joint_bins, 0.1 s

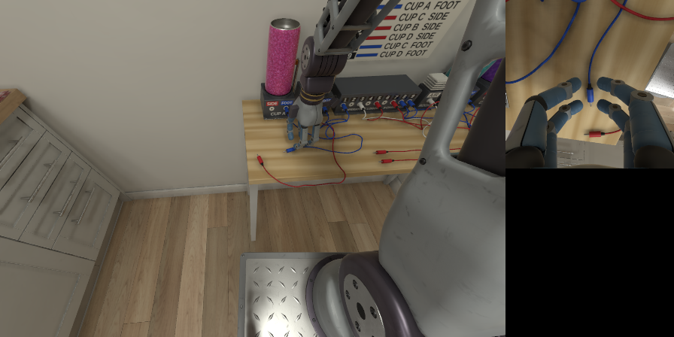R joints -5 21 126 0 33 167, 730 42 50, 0 0 -100, -95 -31 0, 20, tips 19 -18 146, 18 18 146, -18 18 146, -18 -18 146. Torso joints 353. Base. Head 0 55. Camera 304 190 493, 58 0 -82, 0 -100 0

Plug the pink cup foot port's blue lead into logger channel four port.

128 132 128 128 124 126 37 128 127 129 128 130 129 128 129 129 128 126 129 128 128 128 128 128 128
